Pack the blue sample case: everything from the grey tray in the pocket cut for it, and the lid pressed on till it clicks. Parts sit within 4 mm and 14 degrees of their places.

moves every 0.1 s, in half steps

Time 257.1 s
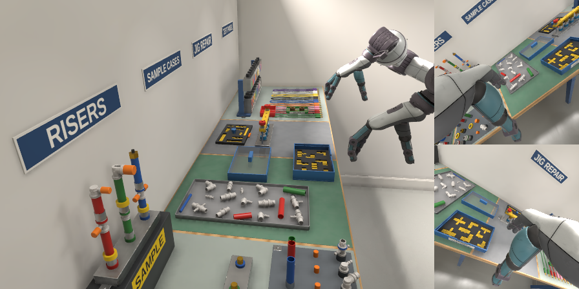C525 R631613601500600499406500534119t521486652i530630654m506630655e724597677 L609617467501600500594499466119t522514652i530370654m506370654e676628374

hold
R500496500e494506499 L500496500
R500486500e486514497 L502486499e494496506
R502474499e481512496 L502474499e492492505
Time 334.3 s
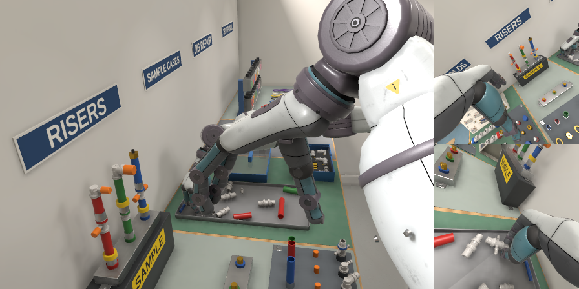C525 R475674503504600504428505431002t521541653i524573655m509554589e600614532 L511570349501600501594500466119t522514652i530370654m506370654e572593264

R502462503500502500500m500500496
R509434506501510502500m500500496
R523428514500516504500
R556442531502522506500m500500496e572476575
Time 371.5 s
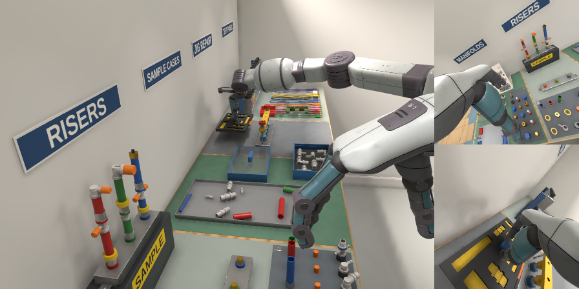C525 R517651671500600504493496600007t521540653i523580654m509554582e617581583 L541570334500600501600500492119t522514652i530370654m506370654e622593269

R518384495m500501497e540442522
R530396483
R554422465
R576452448m500501498
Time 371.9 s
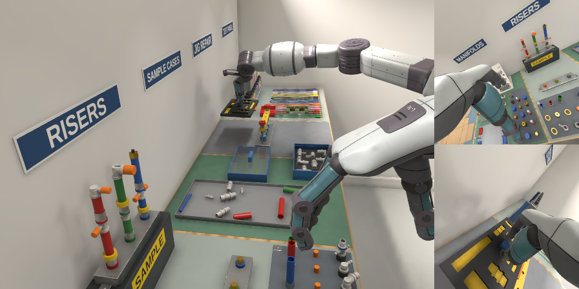C525 R523633667500600504493496600007t521540653i523580654m509555580e631571590 L540571334501600501600500492119t521514652i530370654m506370654e622593269

R591476439
R596494431497498499500
R595502426
R594502425
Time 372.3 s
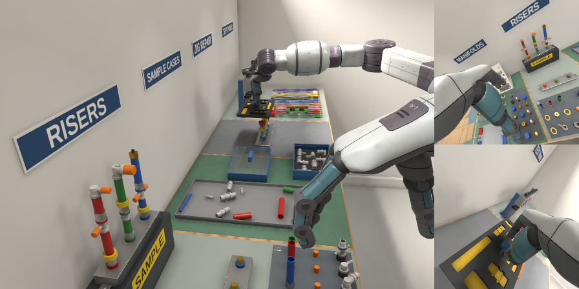C525 R545630651499600505492495600008t521540653i523580654m509556578e659573600 L541570334500600501600500492119t522514652i530370654m506370654e622593269

R594500425
R594502425497498499500
R591510420
R586516416
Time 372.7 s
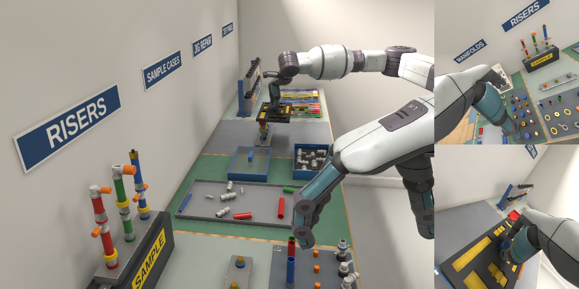C525 R565631634499600505491495599008t521540653i523580654m509556578e681581602 L541570334500600501600500492119t521514652i530370654m506370654e622593269

R579518413e572532497
R577520412498498497500e567534493
R576524411e564536492
R575522409
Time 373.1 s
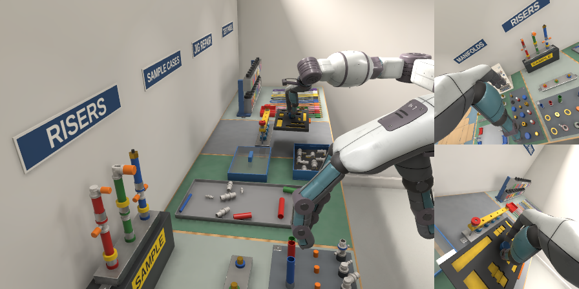C525 R581635615499600505490495599008t521540653i523580654m509556578e697588601 L541570334500600501600500492119t522514652i530370654m506370654e622593269

R579524408
R577520410496498498500
R577522410e554530484
R575524409
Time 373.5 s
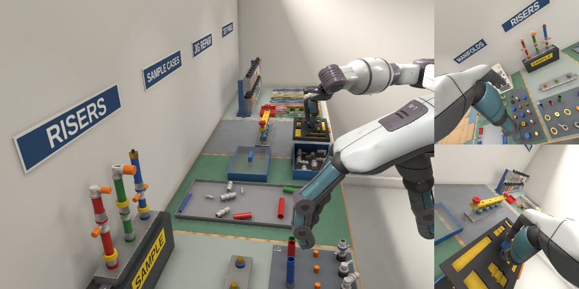C525 R597640596499600505489495599008t521540653i523580654m509556578e710594598 L541570334500600501600500492119t522514652i530370654m506370654e622593269

R572528408
R553536416498498497500
R515548431
R481552453
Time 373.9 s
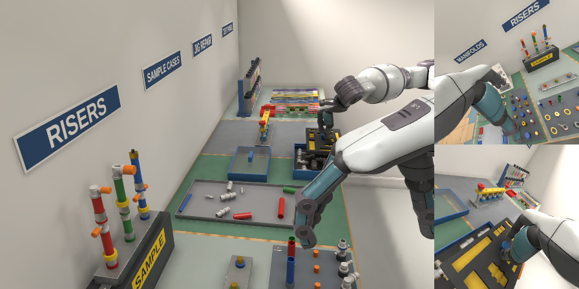C525 R605646581499600505488495599008t521540653i523580654m509556578e714595597 L541570334500600501600500492119t522514652i530370654m506370654e622593269

R464548473
R468532487
R484514494
hold
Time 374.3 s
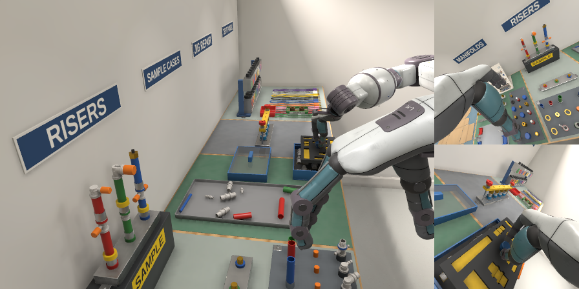C525 R599654577500600504488496599007t521540653i523580654m509556578e705591599 L540571334500600501600500492119t522514652i530370654m506370654e622593269

hold
hold
R481504496501500497500
R465506490502500496500
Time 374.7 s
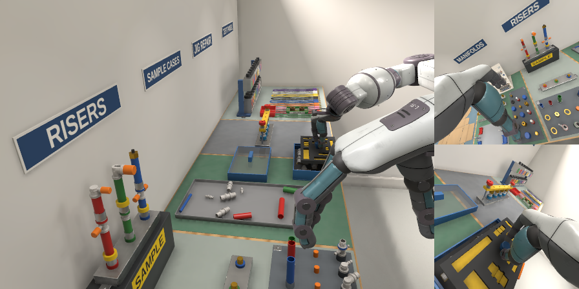C525 R598654577500600504489496599007t521540653i523580654m509556578e703590600 L541570334500600501600500492119t522514652i530370654m506370654e622593269

R461506487503500493500
R469506489
R482510495
R496516498502500499500
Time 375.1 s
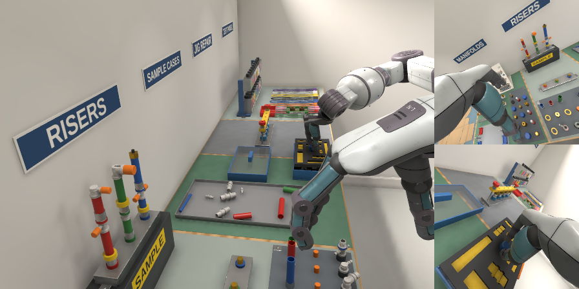C525 R592656575504600505488495599007t521540653i523580654m509556578e691586601 L540571334500600501600500492119t522514652i530370654m506370654e622593269

R502518499
R500516500
R500518500
R500518500
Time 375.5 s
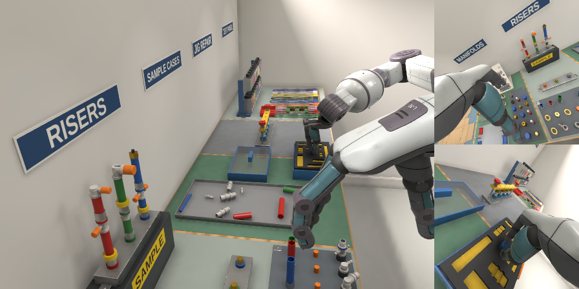C525 R592660575504600506488495599007t521540653i523580654m509556578e690586602 L541571334500600501600500492119t522514652i530370654m506370654e622593269

R500512500
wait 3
R500500500t503516495i503484495
Rt501505499i501494499
Rt500499500i500501500
hold
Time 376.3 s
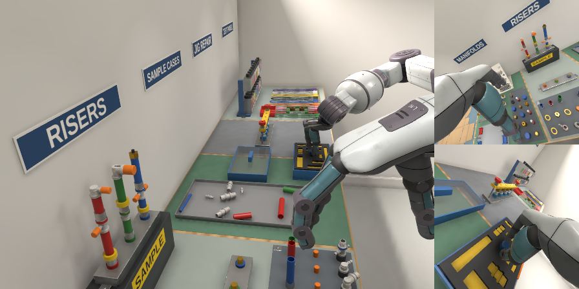C525 R592661575504600506488495599010t521538653i523581655m509556578e690586602 L541571334500600501600500492119t522514652i530370654m506370654e622593269

hold
Rt500499500i500501500
Rt500497500i499502500
Rt500491500i499507500m500499504
Rt500488500i499510500m500498508
Rt500489500i499510500m500498509
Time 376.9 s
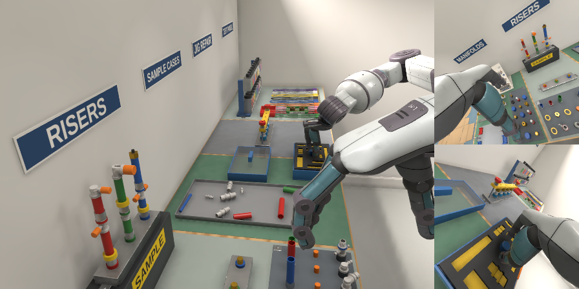C525 R592661575504600506488495599018t521532653i522587655m509555581e689586602 L541571334500600501600500492119t522514652i530370654m506370654e622593269

Ri499505500m500500508
Ri500501500m500501506
Rm500501504
hold
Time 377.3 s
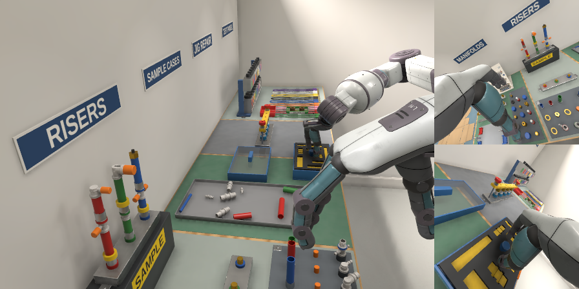C525 R592661575504600506488495599030t521523653i522593655m509554592e689586602 L541571334500600501600500492119t522514652i530370654m506370654e622593269

Rm499500502
hold
R500496500m500500501
R499476498
R495458496
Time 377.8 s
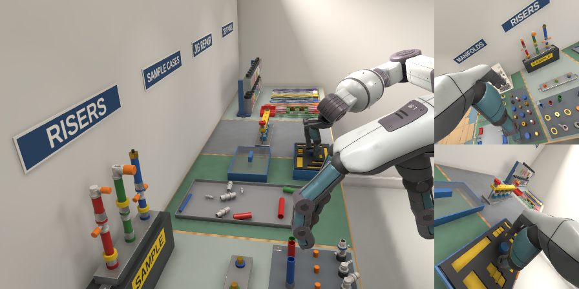C525 R592658575504600506488495599030t521523653i522593655m509554593e690586602 L541571334500600501600500492119t522514652i530370654m506370654e622593269

R469460485503492501500
R439472473507484503500
R410486460509478503500
R394496454510476505500
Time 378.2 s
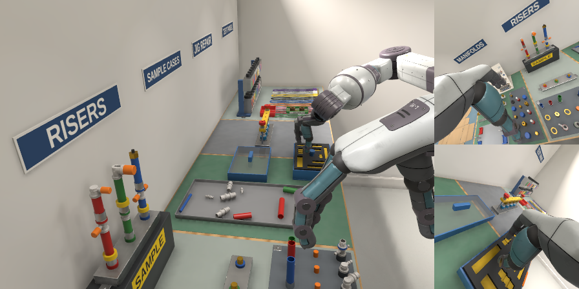C525 R577653569501599511477489597030t521523653i522593655m509554593e678582602 L541570334500600501600500492119t522514652i530370654m506370654e622593269

R388502449509474506500e381468489
R389504450510474508500
R390502452510474508500
R392504451508474509500
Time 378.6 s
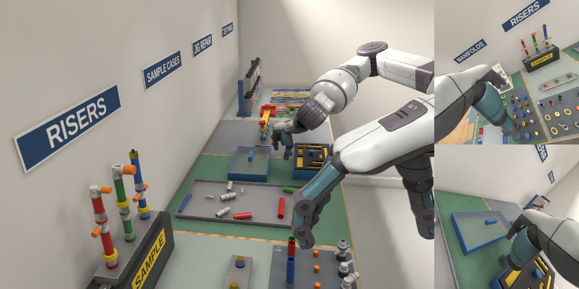C525 R556653560495598517462482591030t521523653i522593655m509554593e653576598 L541571334500600501600500492119t522514652i530370654m506370654e622594269

R392504451508474509500e408484472
R390504452509474511500e410484468
R390504452508474512500e415486464
R390506452507472510500e426494467
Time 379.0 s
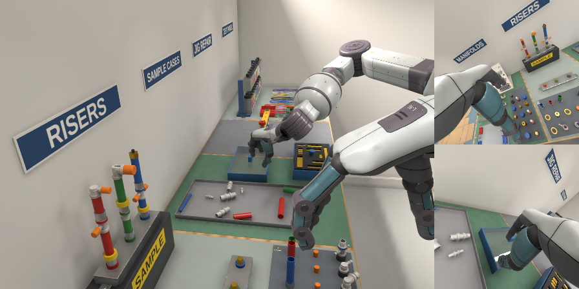C525 R533654550486597522447474581030t521523653i522593655m509554593e633573592 L541571334501600500600499492119t522514652i530370654m506370654e622594269

R389502453506472513500e429494465
R391504454506474513500e430498462
R391504454506474513500e435502461
R389500453506472513500e439502461
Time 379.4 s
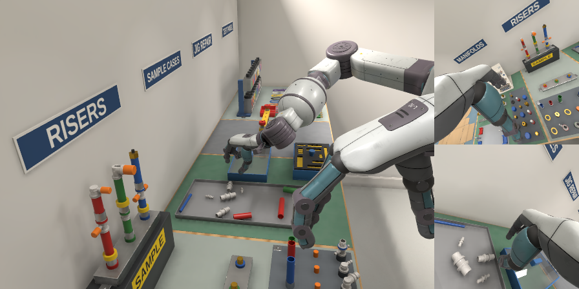C525 R505655538473594523434465566030t521523653i522593655m509554593e618572583 L541570334500600501600500492119t522514652i530370654m506370654e622593269

R391506454505472511500e441508460
R392506455503472512500e446508461
R391504456503474515500e448512460
R394510457503474515500e450516459
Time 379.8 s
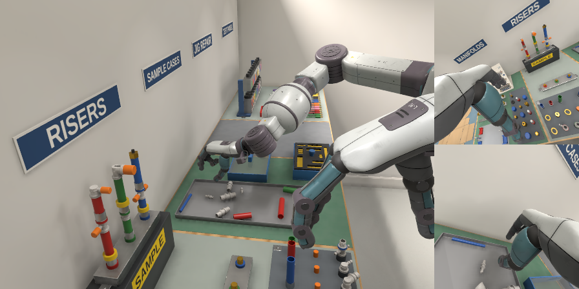C525 R482656528462590520425458551030t521523653i522593655m509554593e605573574 L541570334500600501600500492119t522514652i530370654m506370654e622593269

R402528459503474512500e452528459
R413538465503476512500e460534464
R440554477501482509500e470540472
R464552488500488507500e480536480
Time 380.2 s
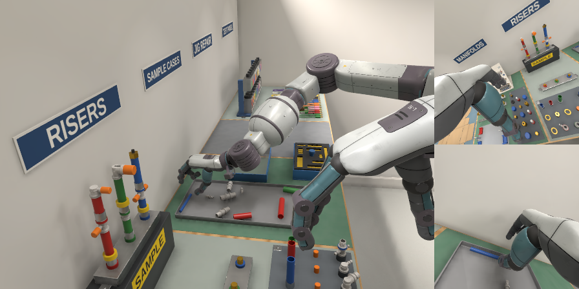C525 R465665521454588515421452539030t521523653i522593655m509554593e595580565 L540571334500600501600500492119t522514652i530370654m506370654e622593269

R484530498
R498512501
hold
R501500502
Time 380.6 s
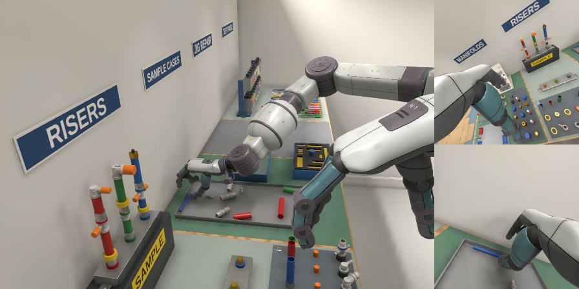C525 R464667521453587514422451538030t521523653i522593655m509554593e594582564 L541570334500600501600500492119t522514652i530370654m506370654e622593269

hold
hold
R499502503
hold
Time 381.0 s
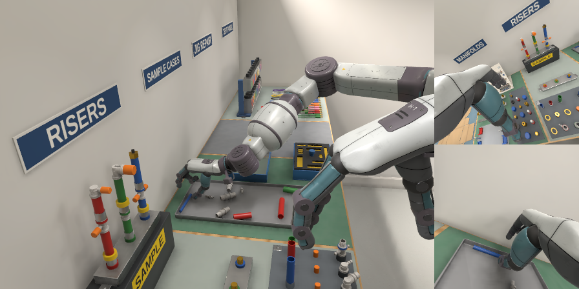C525 R464667521452587514422451538030t521523653i522593655m509554593e594582564 L541571334500600501600500492119t522514652i530370654m506370654e622593269

R498500501
hold
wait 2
Rt500503500i500496500
Rt500505500i500495500
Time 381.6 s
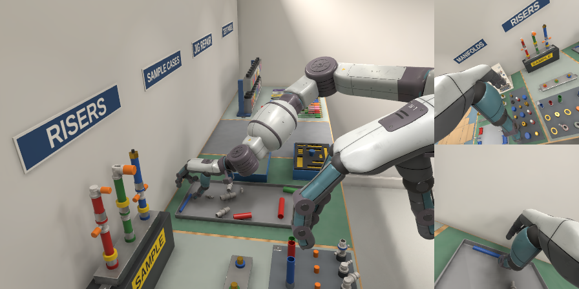C525 R464667521452587514422451538030t521523653i522593655m509554593e594583564 L541571334500600501600500492119t522514652i530370654m506370654e622593269

Ri500495500
Rt500504500i500495500
Rt500504500i501495500
Rt500504500i501494500
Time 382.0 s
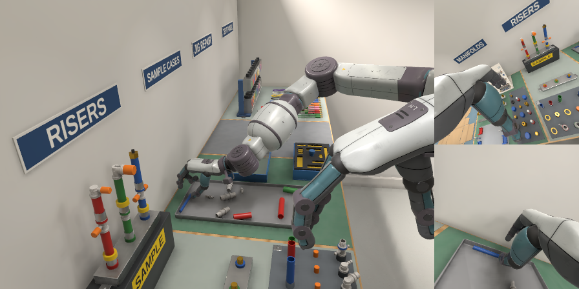C525 R464667521452587514422451538021t521529653i522586655m509554593e594583564 L541571334500600501600500492119t522514652i530370654m506370654e622593269

Rt500504500i501495500
Rt500504500i500495500
Rt500504500i500495500
Rt500504500i500495500
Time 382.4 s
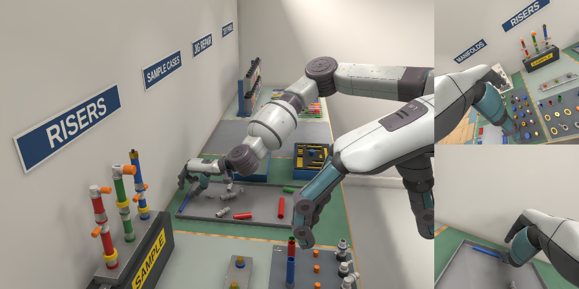C525 R464667521452587514422451538014t521533653i523580655m509554593e594583564 L541571334500600501600500492119t522514652i530370654m506370654e622593269

Rt500504500i501495500
Rt500505500i501495500
Rt500505500i501495500
Rt500505500i500495500
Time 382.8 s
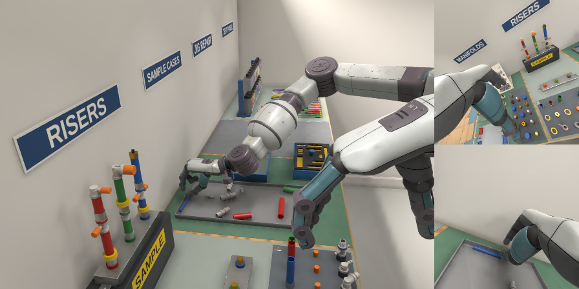C525 R464667521452587514422451538004t522539653i524573655m509554593e594583564 L541571334500600501600500492119t522514652i530370654m506370654e622593269

Rt500505500i500497500
Rt500505500
Rt500501499i500498499
Rt500504498i501495498m500500498
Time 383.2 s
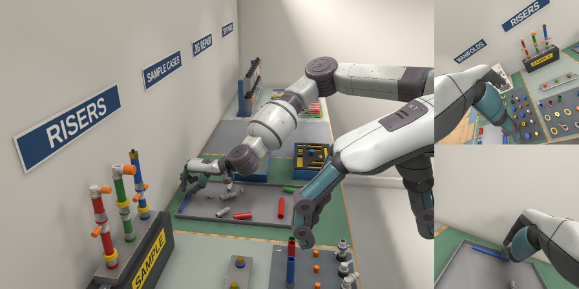C525 R464667521452587514422451538000t522545653i524570655m509554593e594583564 L541571334500600501600500492119t522514652i530370654m506370654e622593269

R495502496t500502500i500501500m499500500
R482506488
R475510483m500500501
R475510483500502500500
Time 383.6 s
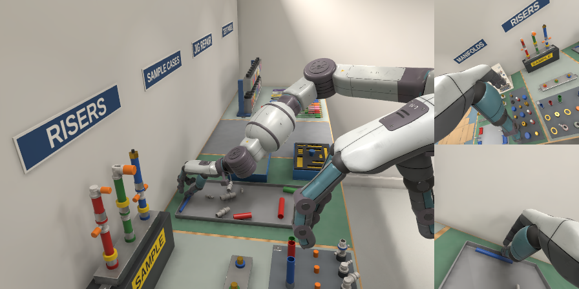C525 R461669519453587514421451538000t522546653i524570655m508554593e592584561 L541570334500600501600500492119t522514652i530370654m506370654e622593269

R482510488
R490510492e489504486
R497510495e492504491
R501506497e499502498
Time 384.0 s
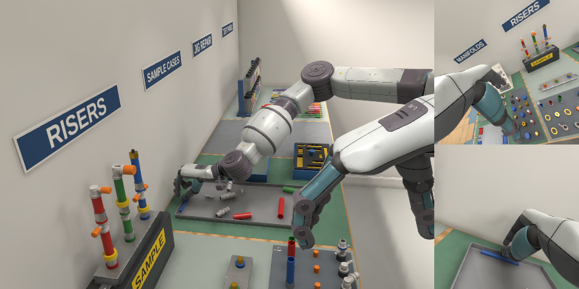C525 R458670517453587515422451539000t522546653i524570655m508554593e589585558 L541570334500600501600500492119t522514652i530370654m506370654e622593269

R506508498e501504502
R507512500e501504502
R509514499t499498500e501504502
R508508497
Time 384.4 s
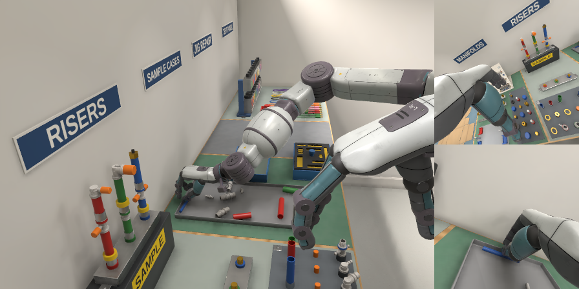C525 R460672517453587515422451539000t522549652i524570655m508554593e589586559 L541571334500600501600500492119t522514652i530370654m506370654e622593269

R506508498t499496501
R506506498
R506504498
R508502497t500500501
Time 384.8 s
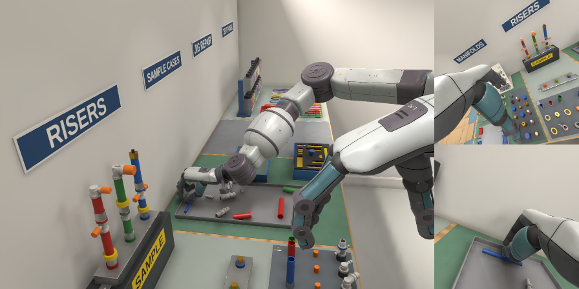C525 R461673516453587515422451539000t521546653i524570655m508554593e590586559 L541571334500600501600500492119t522514652i530370654m506370654e622593269

R508502497
R508500497
R508502497t500498500
R506502498
